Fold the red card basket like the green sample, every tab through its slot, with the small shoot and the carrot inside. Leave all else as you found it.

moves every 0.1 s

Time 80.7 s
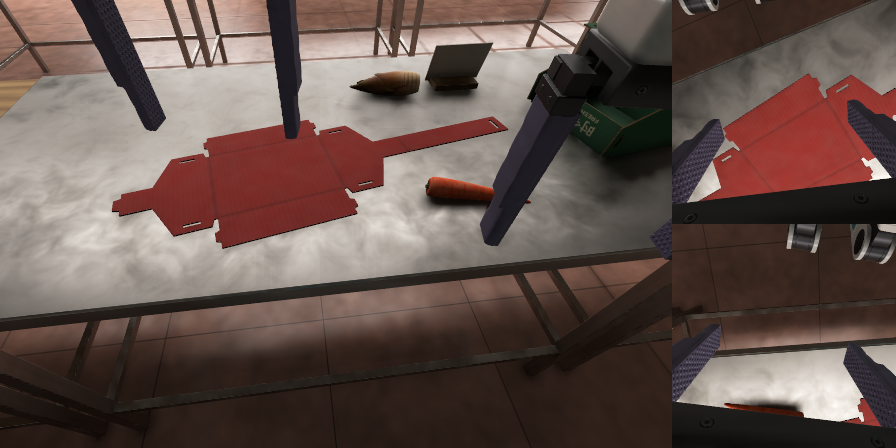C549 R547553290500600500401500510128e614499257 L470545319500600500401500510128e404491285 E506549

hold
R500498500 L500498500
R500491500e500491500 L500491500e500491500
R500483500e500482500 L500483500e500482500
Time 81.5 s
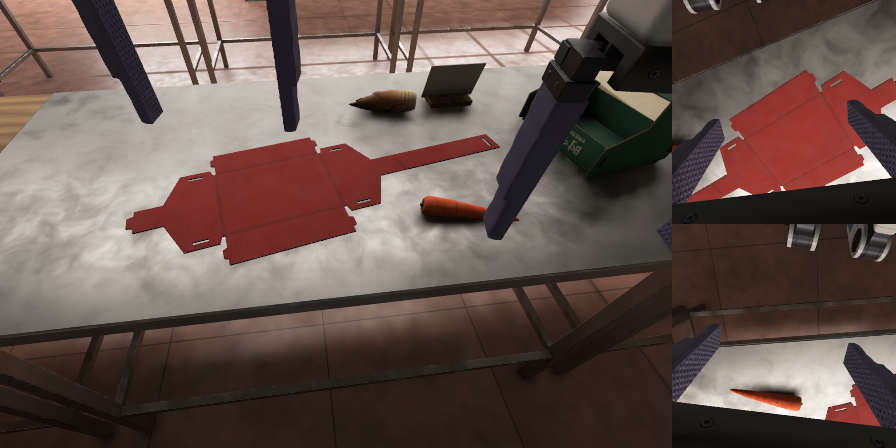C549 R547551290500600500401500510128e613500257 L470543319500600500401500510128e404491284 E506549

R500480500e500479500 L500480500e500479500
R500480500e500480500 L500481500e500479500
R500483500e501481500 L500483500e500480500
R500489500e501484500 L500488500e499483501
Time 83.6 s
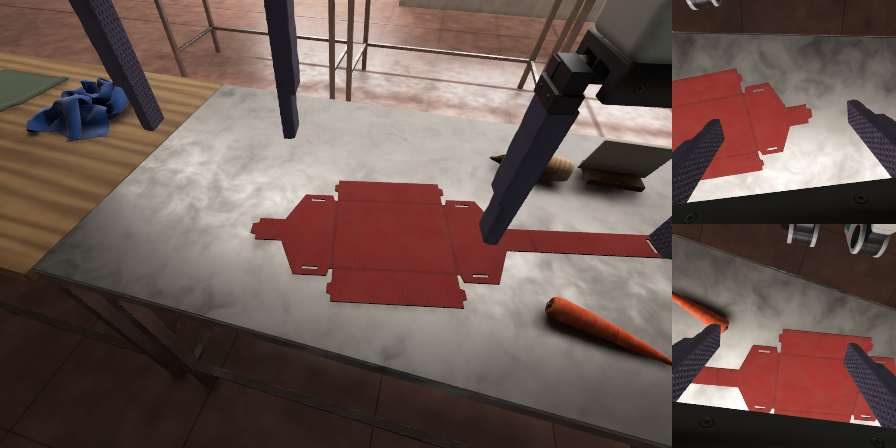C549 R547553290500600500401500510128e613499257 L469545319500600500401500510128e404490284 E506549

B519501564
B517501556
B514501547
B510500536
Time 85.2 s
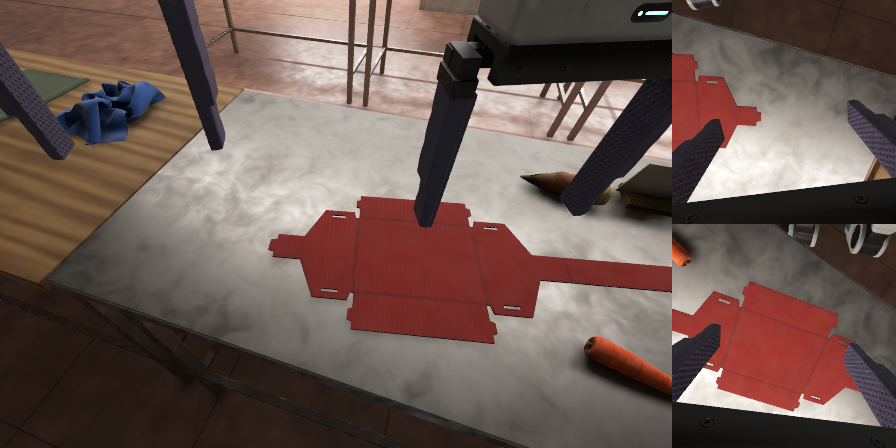C549 R534553298500600500401500490128e606499280 L452545311500600500401500490128e395491265 E494549

E388498
E410498
E444499
hold
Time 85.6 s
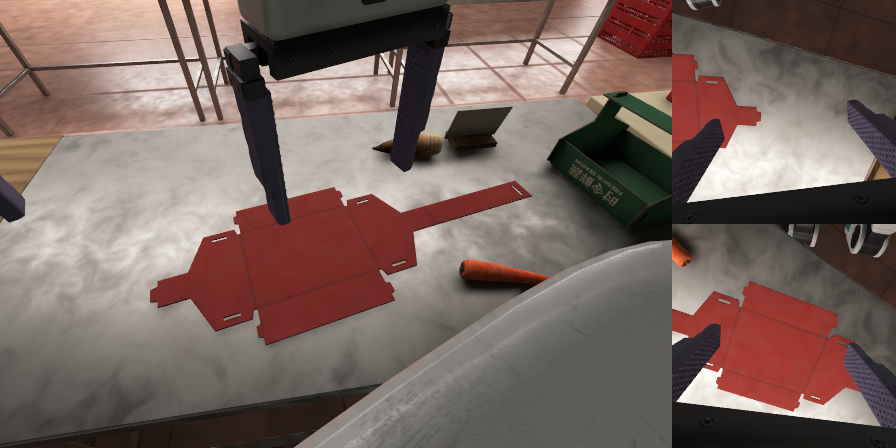C549 R500553307500600500415500447128e572500322 L421545283500600500415500447128e390491215 E468549

hold
hold
hold
hold
hold
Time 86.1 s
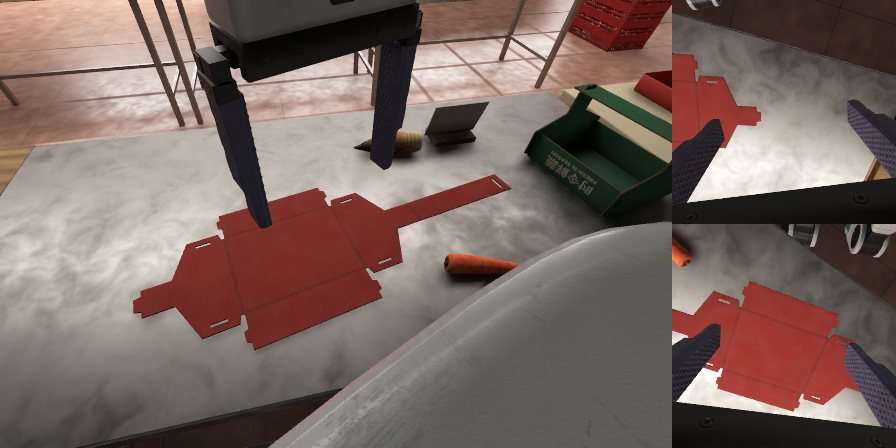C549 R495553307500600500418500442128e566500327 L418546278500600500418500442128e391491209 E465549

R496506509500508500460 L512508508499493497460
R492511517500516499460 L524516515498486493460
R491514521499519499460 L528520519498483492460
R491513521500519499500 L527520519498483492460
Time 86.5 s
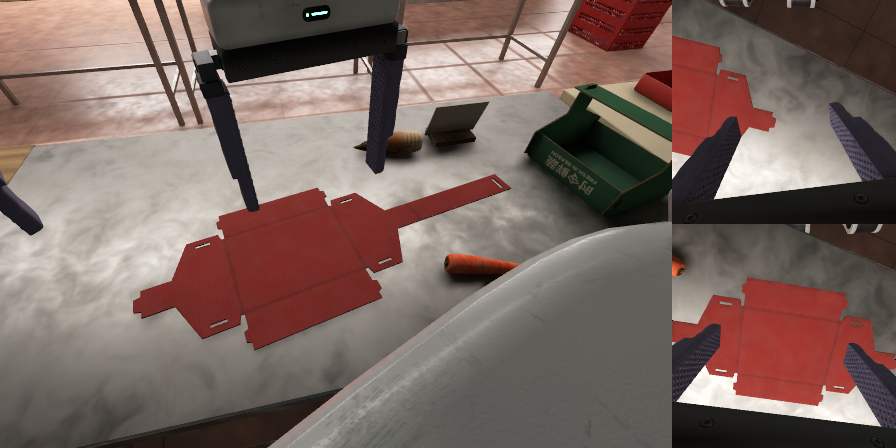C549 R492558314501600499407501462128e565501328 L427552284509600498432505427088e392492215 E465549

R491512519500518499500 L527519518498483492478e506504518
R491513519500518500500 L527518518498483492500e506503516
R491514520500519500500 L527518518498484492500e504506516
R491513520501519499460 L527518519498484492500e503508516
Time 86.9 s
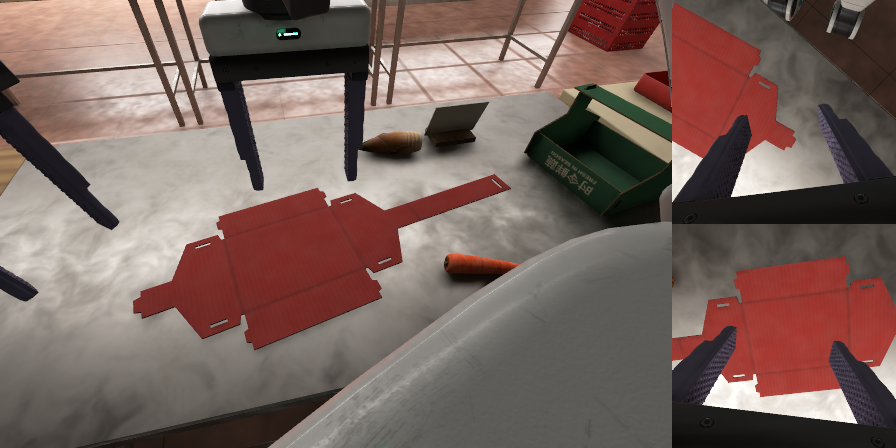C549 R488564323502600498400502490088e562503329 L439561292522598498454509412070e394494223 E465549

R491513520501518499473 L527518519499483492500e504508515
R491512520500518500500 L527519519499483491500e504508514
R491512520500519500500 L527518519498484491500
R491513520500519499500 L527518519498484492500
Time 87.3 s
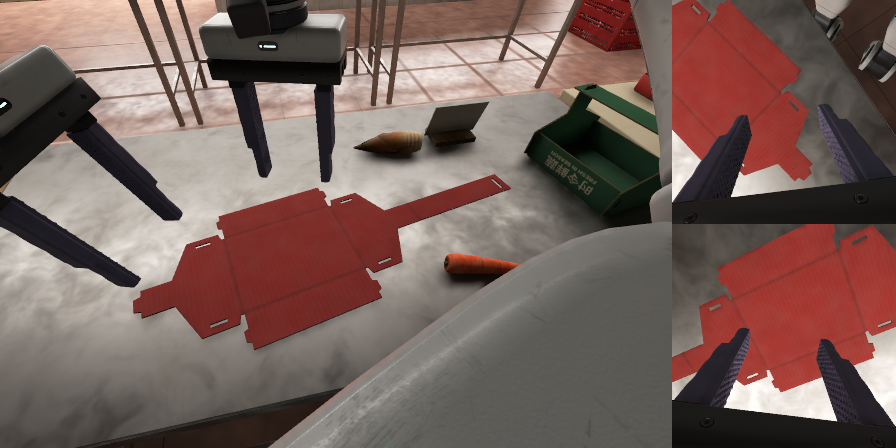C549 R484570332503600497402503519070e558504331 L451569301534594502479510403070e397498231 E465549

R490513520500518499500e489500501 L527518520499483492500
R491513520500518500500 L527518519499483492500
R491512519501518500500 L526518519498484492500
R491513520500519499500 L526518520498484492500
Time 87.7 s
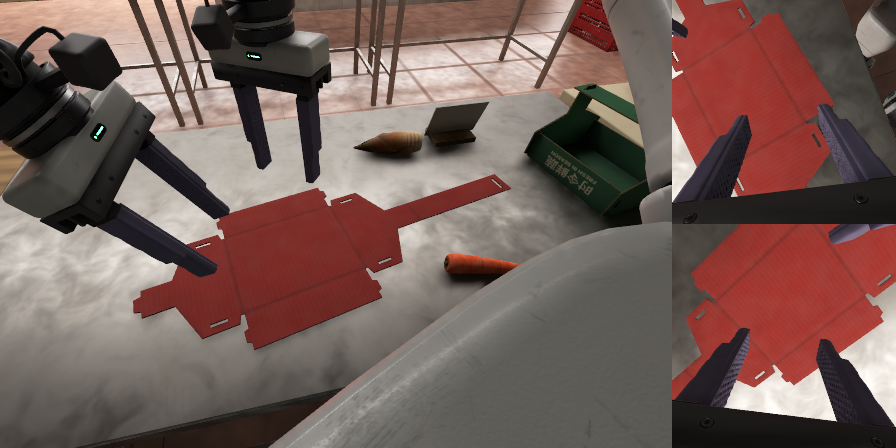C549 R480575340503600496411505546070e553505331 L463577310543590509506507400070e399502237 E465549

R490513520500519499500 L526518520498483492500
R491513520500518500500 L525518519499483492500
R491513520501518500500 L522520517499483492500e507507511
R491513519501519499500 L519522516499484492500e507507510
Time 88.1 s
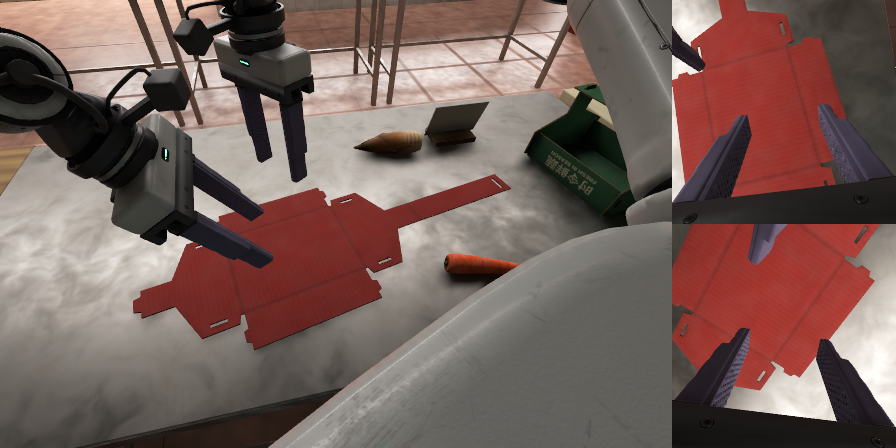C549 R476581349504600495428506569070e547508333 L474585318550585519532502405070e402506243 E465549

R491513518500519499500 L516527513499489494500
R492514518500518500500 L512532510499494497500
R492516516500518500500 L508535506500497499500
R493518514500518499500 L505535503
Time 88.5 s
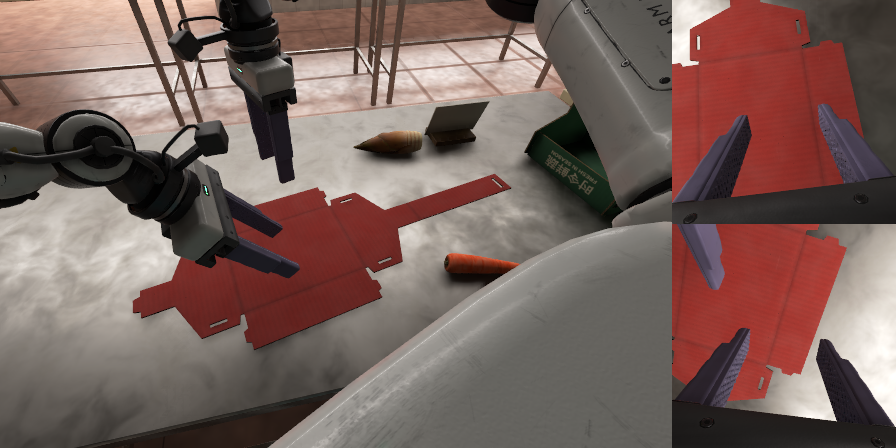C549 R473587356503600493448507585070e540512333 L478598321552583522540499408070e405513248 E465549

R494523512501513499500 L501521501
R495528512501508500500 L500507500
R496533509e491514502 L500500500
R498534505 L500500500
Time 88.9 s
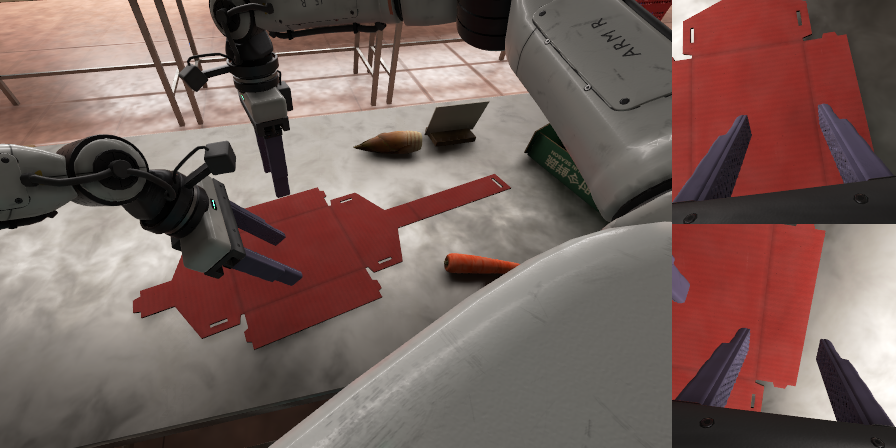C549 R470599361503600493460507591070e535518334 L479603322552582523540500408070e405516250 E465549

R499522502
R499507501
hold
hold
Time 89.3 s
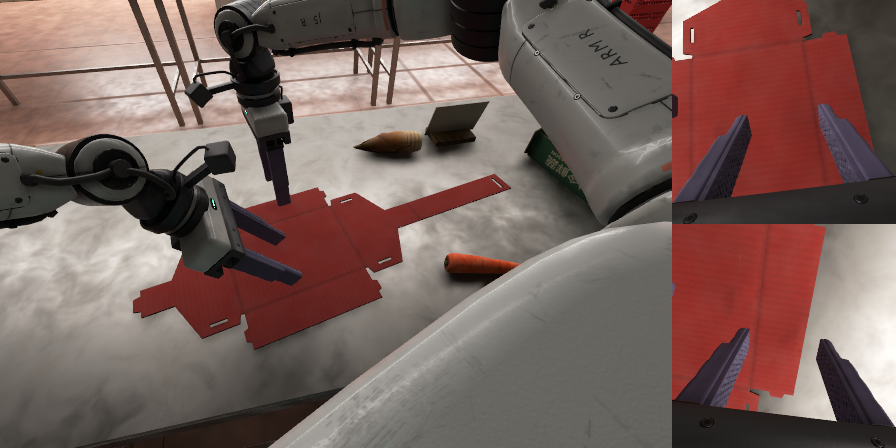C549 R470604361503600494460507591070e534521335 L479603322552583523540500408070e406516250 E465549

R500504500 L499514502
R500508501 L498527503
R499511501 L498525501
R499510501 L499515501
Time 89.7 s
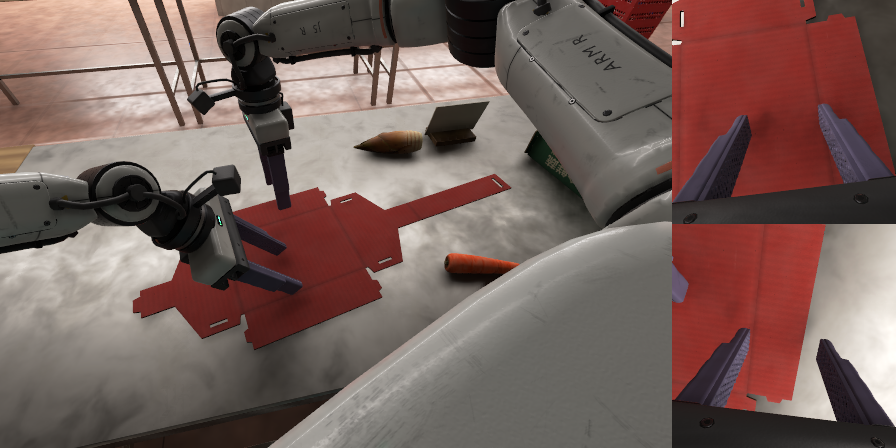C549 R470608362503600494460507591070e534522335 L478612322552582522540500408070e406522251 E465549

R499510500 L500511500
R500509500 L500510500
R500506501
hold
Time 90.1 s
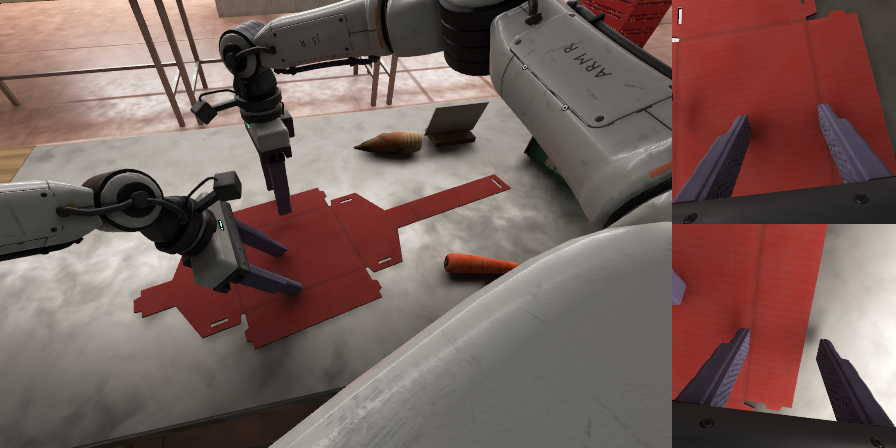C549 R470611362503600494460507591070e533524335 L478613323552582523540500408070e406524252 E465549

hold
hold
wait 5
R501507500 L500511500
R502513499 L500513500
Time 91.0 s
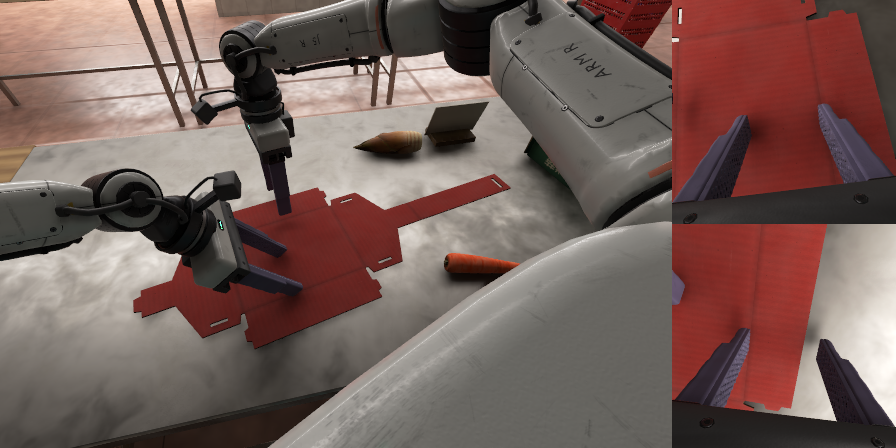C549 R470612362503600494460507591070e533525336 L478613323552582523540500408070e405524252 E465549

R502513499
R501509500 L500514500
R501506498
R502504496
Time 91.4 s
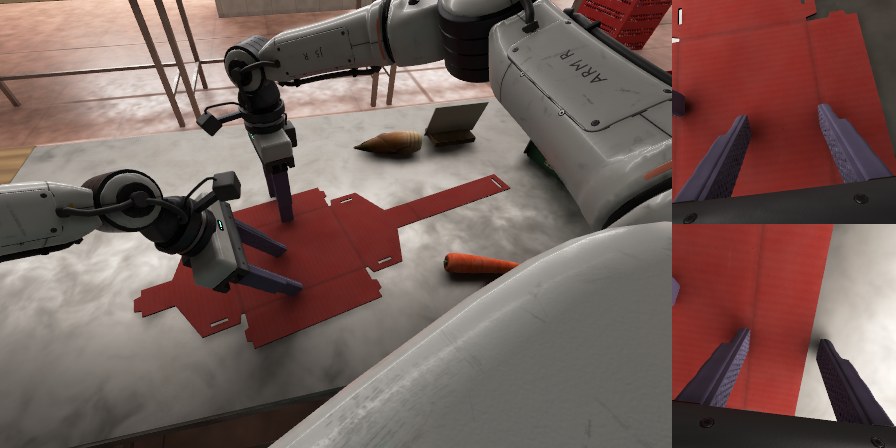C549 R470615362502600495460506591070e534526336 L478613323553582523540500408070e405524252 E465549

R503503494
R504503492
R504502492 L500514501
R504502493
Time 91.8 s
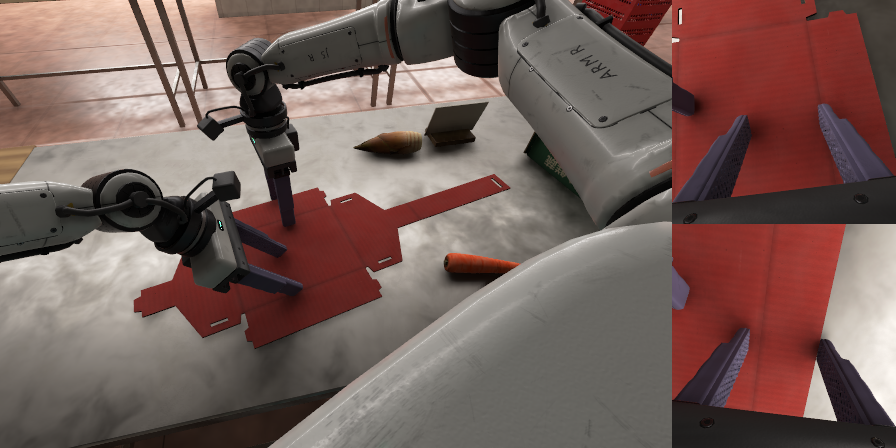C549 R471615359502600495460505591071e536525336 L478613323553582523540500408070e405524252 E465549

R503502494 L499514502
hold
hold
hold
R504502493 L498514504
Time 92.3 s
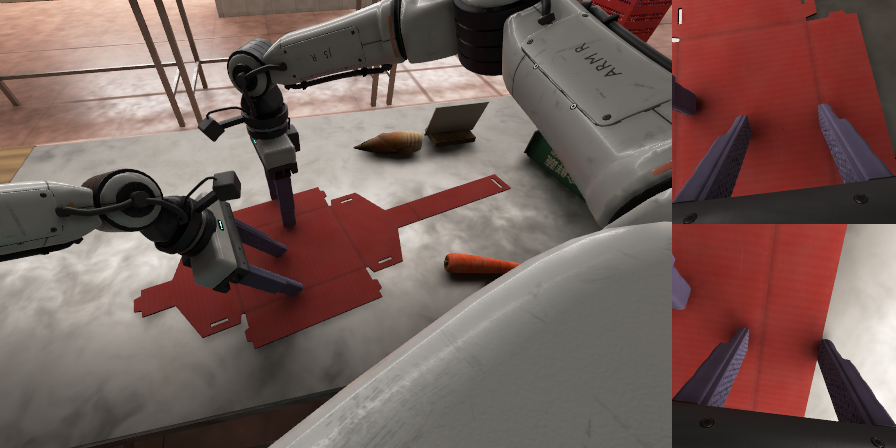C549 R471615359502600496460504591072e537524336 L478613323553582523540500408070e405524252 E465549

R505501492 L497514506
R505499492
R504497492496500498507
R504495491
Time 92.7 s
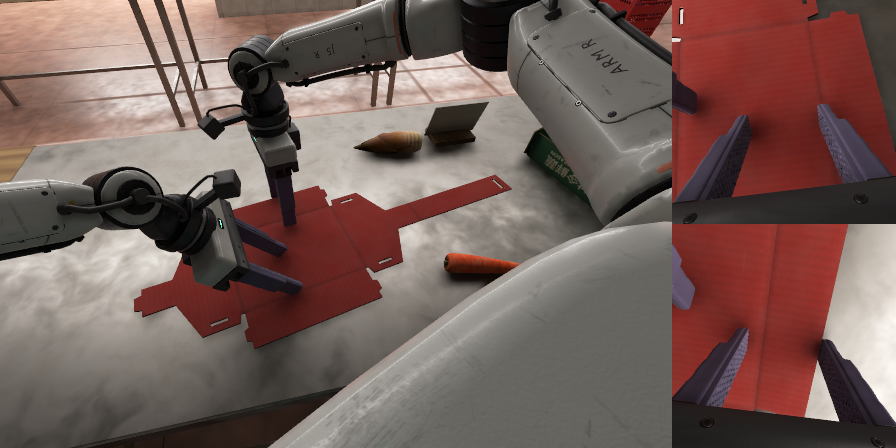C549 R472614359501600497460503592073e538523336 L478613324553582522539500408069e406525252 E465549

R504493490
R505492489
R506491487
R507491485
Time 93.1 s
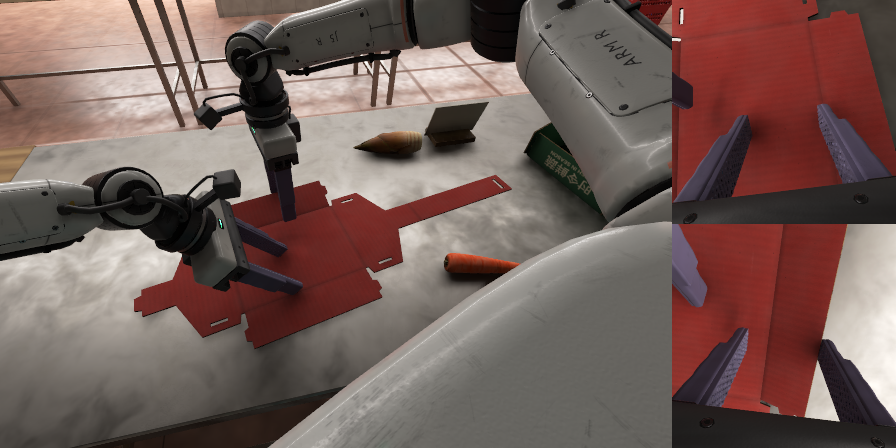C549 R472608357501600497460503592073e540521336 L478613324553582523539500408069e406525252 E465549

R507492484496500498500 L498514503
R508493482e506492499
R509495480e508490498 L498514502
R510497479494500502500 L499514501
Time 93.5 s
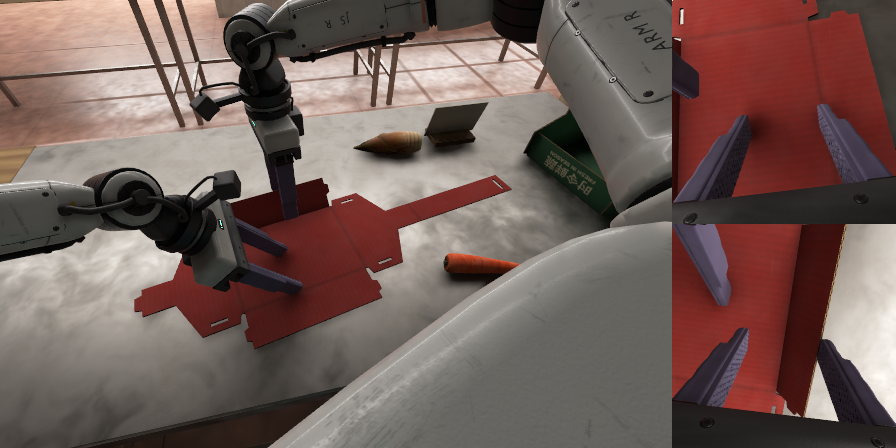C549 R474603352501600497461503592072e544516335 L478614324553582523539500408069e405525253 E465549

R510499478492500505500 L499514500
R510503477492500506500 L500514499
R510506478492500507500 L500514498
R510510479492500507500
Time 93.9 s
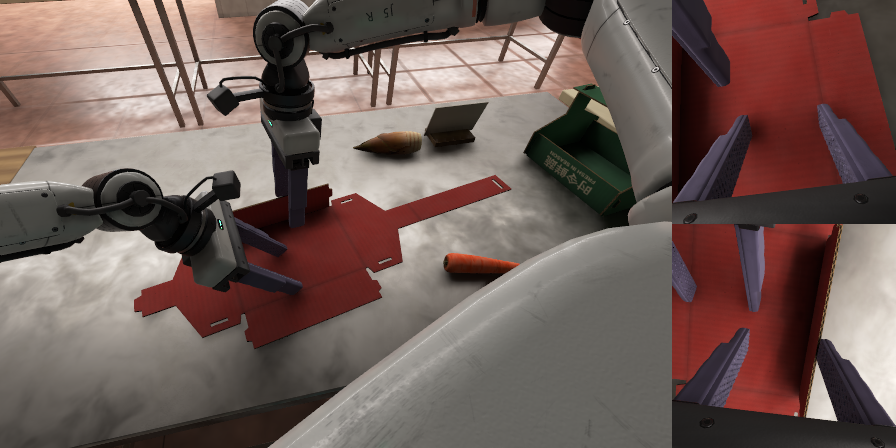C549 R478600345489599492460503592071e556516335 L478614324553582523539500408069e405525253 E465549

R509514480492500508500
R508518482492501508500
R507521485493501507500
R505524489495500504500
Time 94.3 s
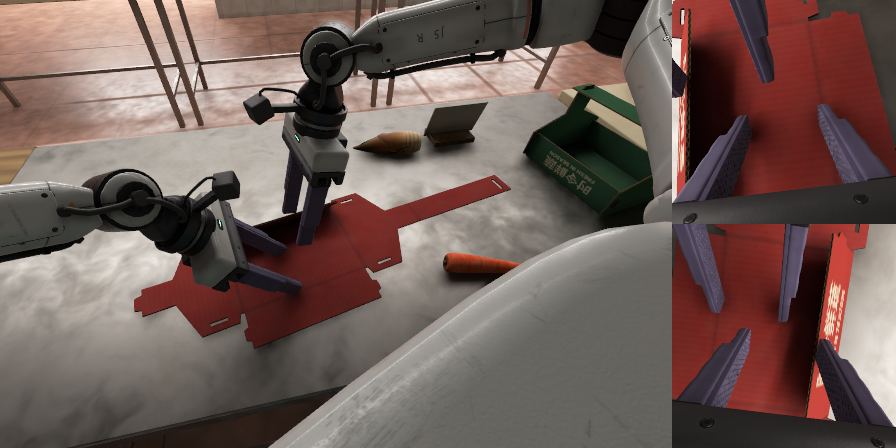C548 R481603337476596485461504592070e569521335 L478614324553582523540500408069e405525253 E465549

R504524492
R503518493
R502515496
R501513498
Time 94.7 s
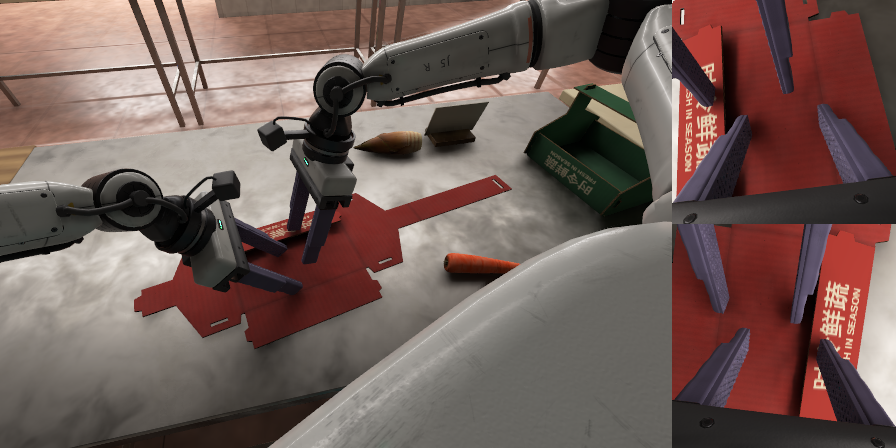C549 R482611334475595483460506592070e570524334 L478613324553582523540500408069e405525252 E465549

R501511499
R501507500
hold
hold
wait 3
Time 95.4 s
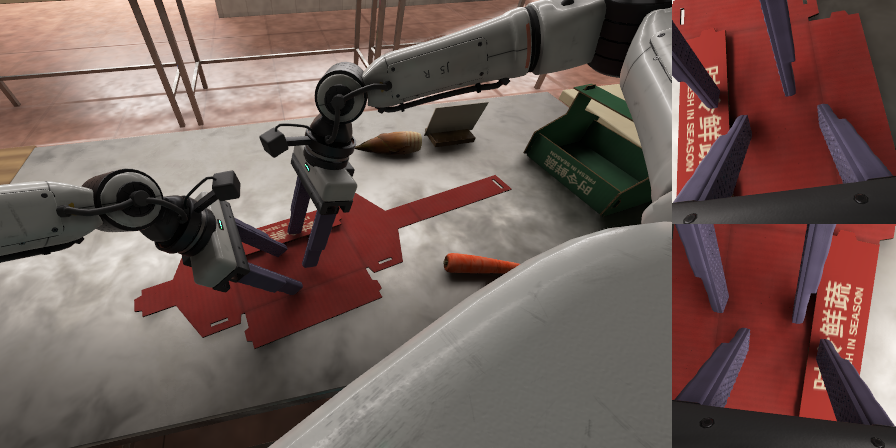C549 R482612334474595484460505592070e570525335 L478613324553582523540500408069e405525252 E465549

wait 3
R501505500
R500497502
R499487504
R496480509
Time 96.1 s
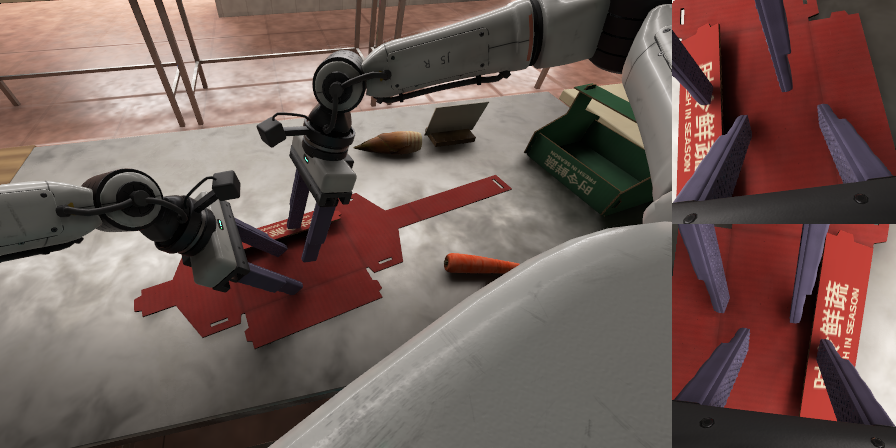C549 R482608335475595483460506592070e570524334 L478613324553582523540500408069e405525252 E465549

R494480514e493490500
R492484519
R490490521
R485498522501500501500
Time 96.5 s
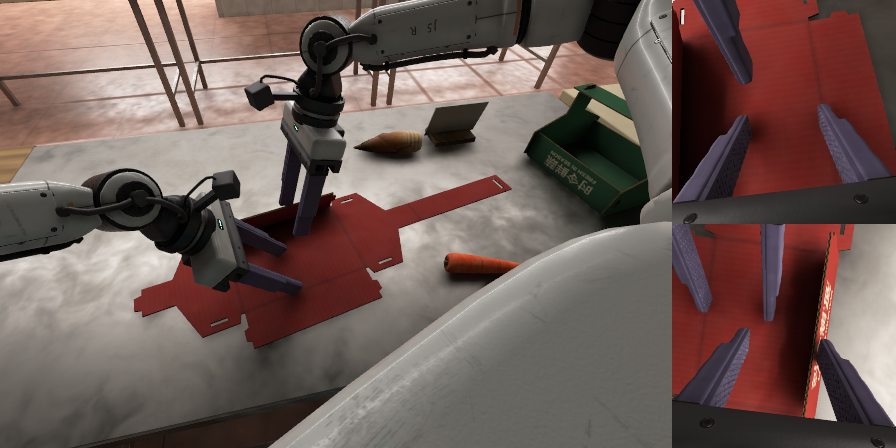C549 R478602343475595483460506592070e566521335 L478613324553582523540500408069e405525252 E465549

R481505522503500501500
R480508522504500502500
R481508521504500502500
R488506513503500501500
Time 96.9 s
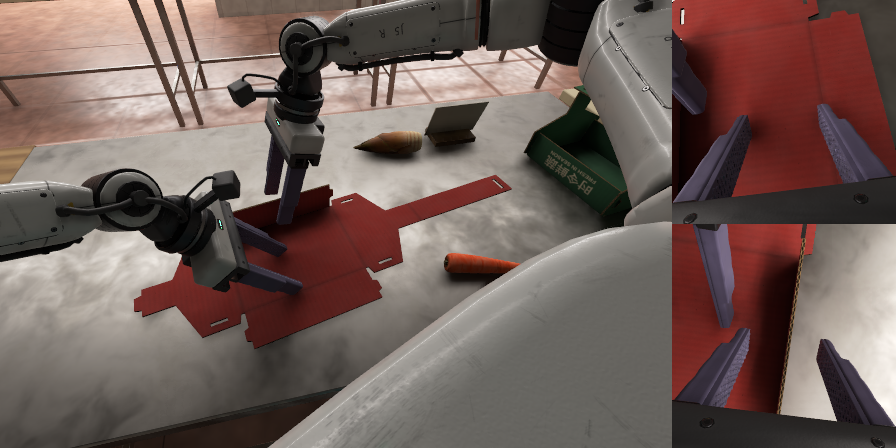C549 R470604351473596487460501592070e558523336 L478613324553582523540500408069e405525252 E465549

R495503505
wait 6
R500502501
hold
hold
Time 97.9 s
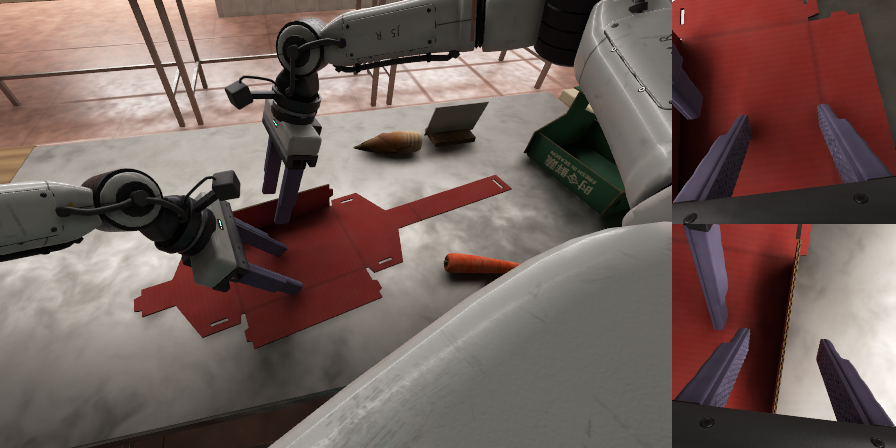C549 R470605351473596488460500592070e557523337 L478613324553582523540500408069e405525252 E465549

hold
R496508500497500506460 L501503497
R492515498494500513460 L501495496499500503500
R491516497493501516460 L502491489498500507500
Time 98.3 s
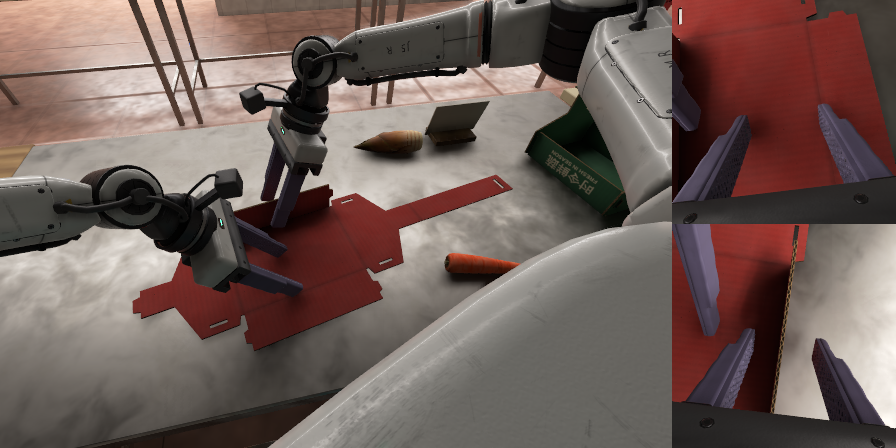C549 R468609350462591483460501592049e561527336 L479612322551583522540500408070e406522251 E465549

R492514496494501514460 L500492482497500512500e520460503
R496511498497500509477 L499496477496500515500e528457504
R499509500 L497499477496499514500e529462502
L498500485497499509500e512486501
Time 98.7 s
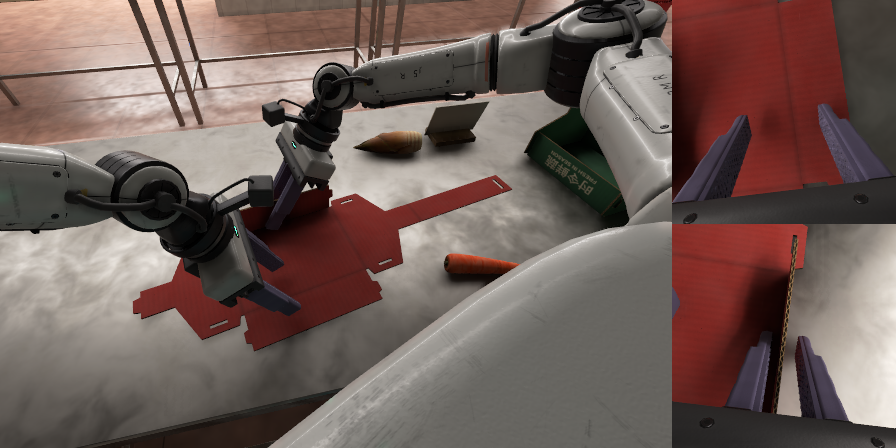C549 R466613350452585479460500592016e565534336 L478610312533593518540504408070e416506252 E465549

R499502499 L499500495e491512500
Le480525499
Le479529498
Le481531498
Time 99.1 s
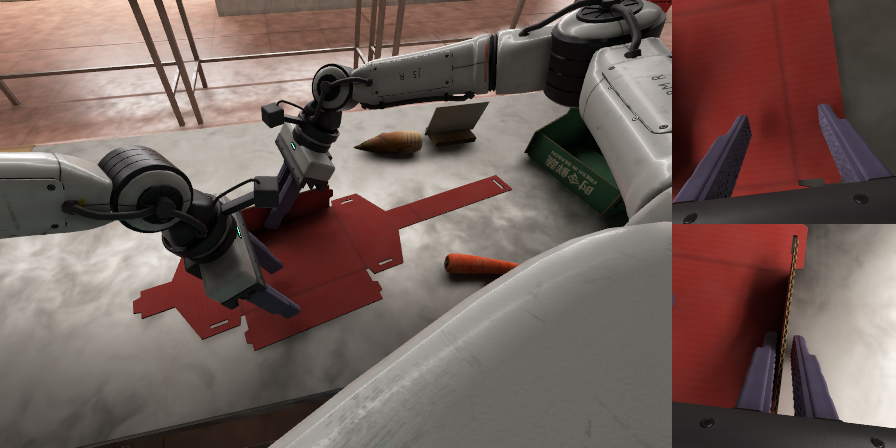C549 R466613349452585479460500592016e565534336 L478610312532593517540503408070e410513252 E465549

Le483534498
Le485535497
Le488538497
R500501500500501500484 L500501496499500503500e493530498
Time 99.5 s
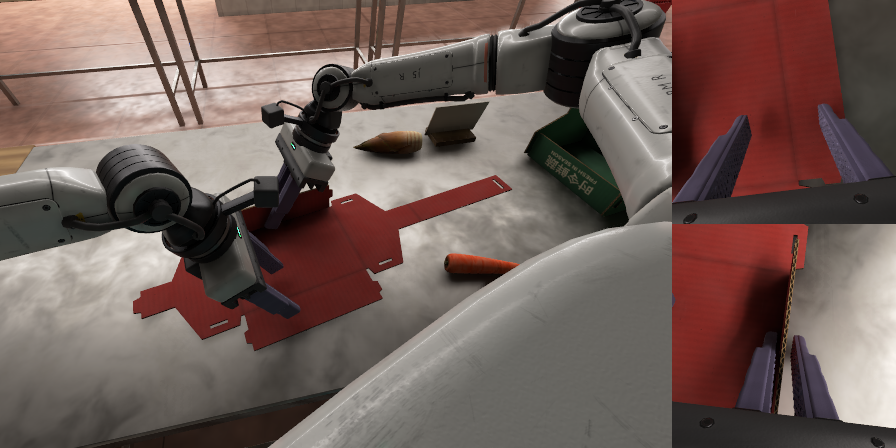C549 R466613349452585479460500592016e565534336 L478610312531594517540503408070e403529251 E465549

L498500486498500509500e504509504
R501501500 L499499478496500514500
L498499476496500516500
L497502479495499516500
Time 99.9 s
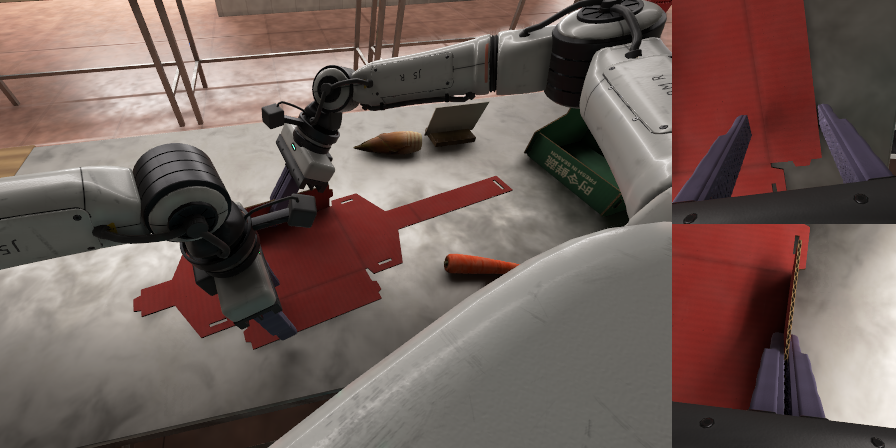C549 R466614349452585480461500592002e565534336 L477610303511599512539507408070e407527253 E465549

R500505500 L498509488495499515500
R500508500 L499513495495500512500
R500511500 L499513500497500506500
R500513500 L498511502
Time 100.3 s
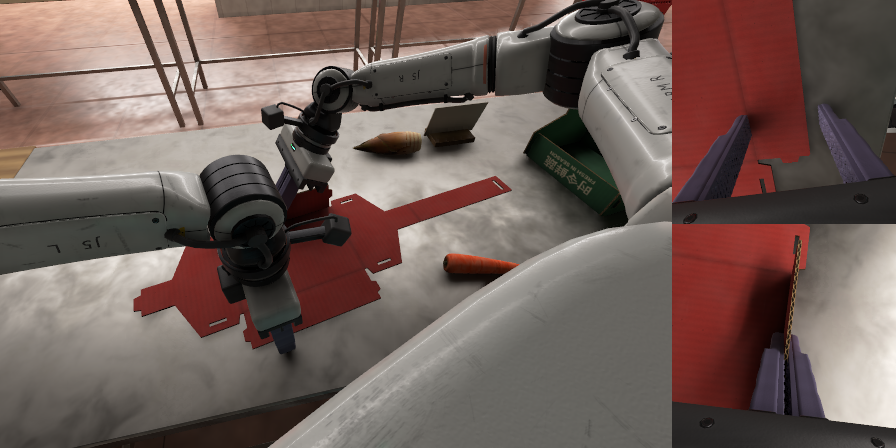C549 R465614350452585480461499592002e564534337 L476615301497600507539507408070e416526259 E465549

L498507504
L497504507
L496503509
L495503512
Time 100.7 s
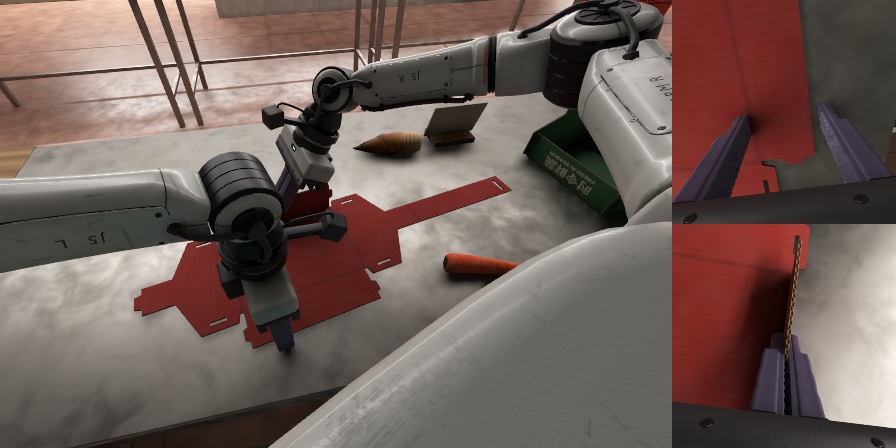C549 R465614350452585480461499592002e564534337 L475615303498600505539506408071e416527260 E465549

R501513499 L495502511
R501513498 L496502510
L497502507
hold
hold
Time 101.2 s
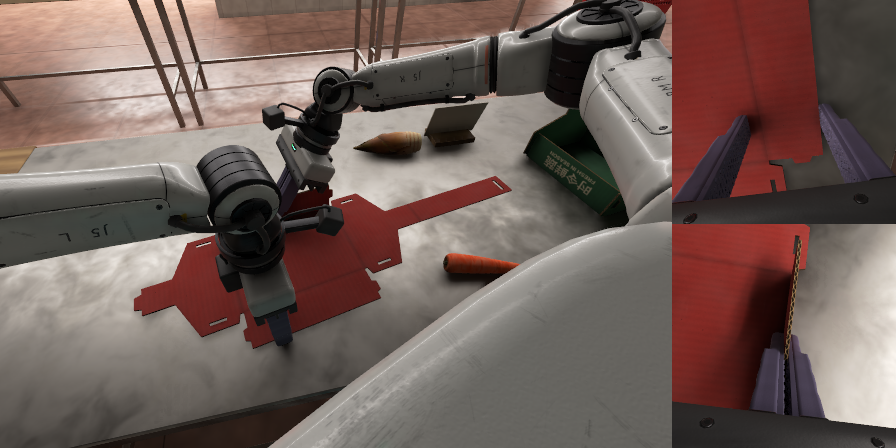C549 R466614350451585481461499592002e565534337 L475615304498600505539505408071e417527260 E465549

R502513496 L496501509
R502513494 L495501512
R503513494498499499500 L495498512
L495495512
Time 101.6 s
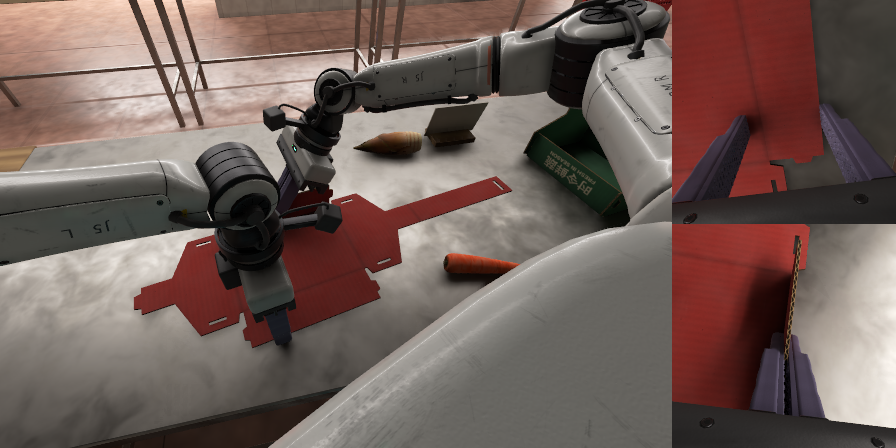C549 R466614350451585482462497592002e566534337 L474615305498600504538504408073e417528260 E465549

L496491512
R503513492 L496489512
L496488513503499501507
L495487515
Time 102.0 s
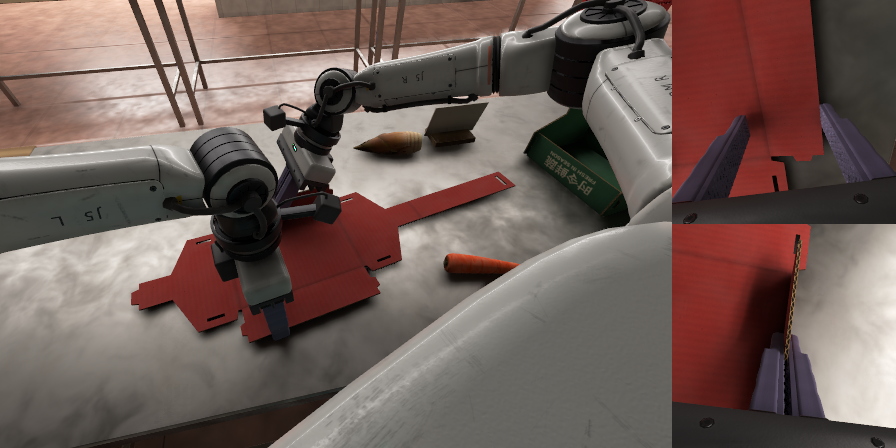C549 R466614351450585483462497592002e566534336 L474612305498600503538504408073e417526260 E465549

L494486517
R503513491 L493487519
R503513491 L492487522505498500500
R503513491 L491488523
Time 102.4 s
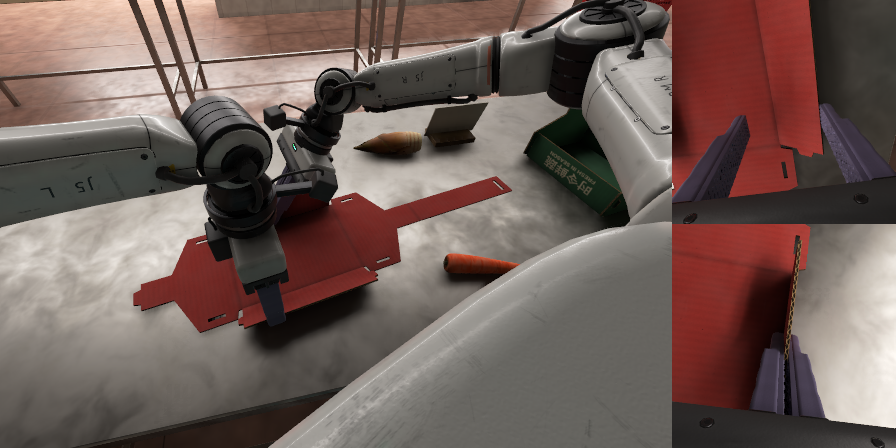C549 R465614351450585483462496593002e565534336 L473607308497600503538503407073e418524260 E465549

R502513492 L491491525506498497500
R502513493 L490495526507499494500
R502513494 L490500526508499492500
R501513495 L490504525509500491500
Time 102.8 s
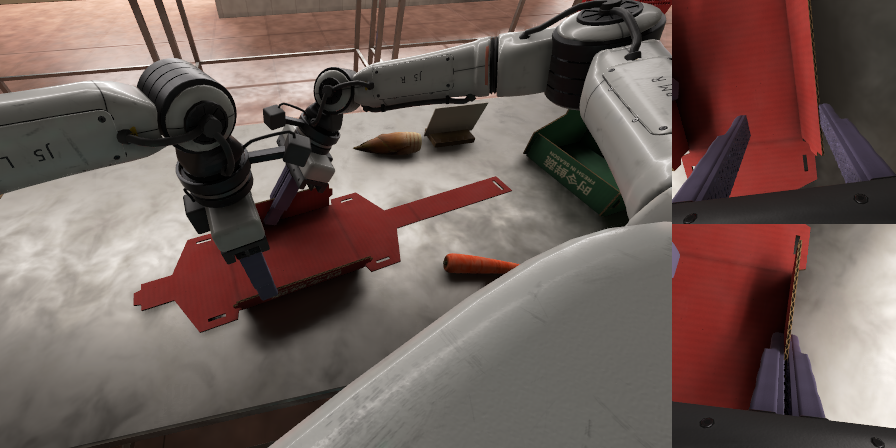C549 R465614352450585482462497592002e565534337 L470601315505600505539503408072e414524258 E465549

L490509524508500491500
L491514523508500492500
L492519520507500492500
L494524516506500492500
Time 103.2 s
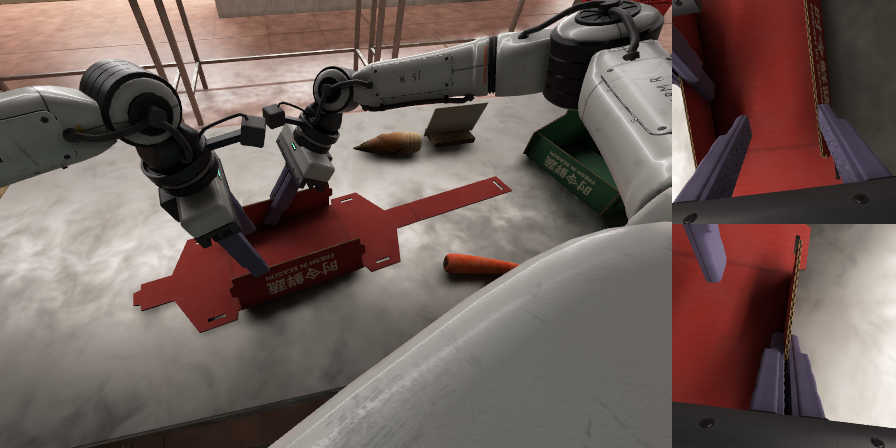C549 R465614351451585481462498592002e565535337 L466601325520597515539506408069e408529255 E465549

L496527512503501495500
L498528507
L497518509
L497516506502499500500
